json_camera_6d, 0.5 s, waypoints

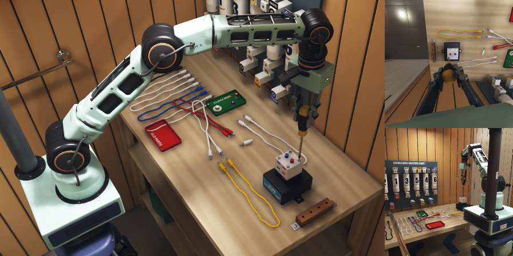R 302 -31 1229, 8 71 70, -71 -46 54, 28. Base. Camera 2037, -9 -71 -70
{"arm": {"position": [0.302, -0.031, 1.229], "rotation": [-0.703, 0.541, -0.462, -0.707, -0.456, 0.541], "gripper": 0.028}, "base": [0.000, 0.000, 0.000]}

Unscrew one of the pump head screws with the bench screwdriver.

{"arm": {"position": [0.303, -0.032, 1.229], "rotation": [-0.944, -0.169, 0.284, 0.319, -0.692, 0.648], "gripper": 0.000}, "base": [0.000, 0.000, 0.000]}
